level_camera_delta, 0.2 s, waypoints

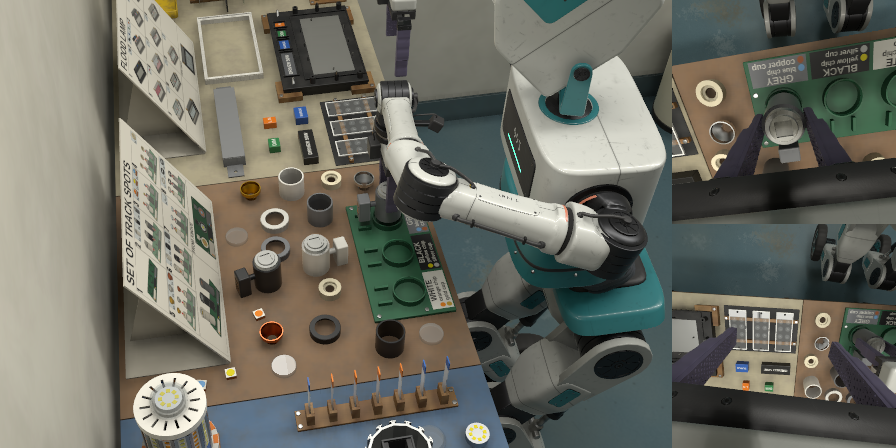R 122 1155 1549, 0 100 0, 9 0 -100, 128. L 104 1340 1307, 0 100 0, 17 0 -99, 54. Base. Camera 1422, 0 74 68, 100 0 0

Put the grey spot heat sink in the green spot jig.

R500500500 L500510500500500500491
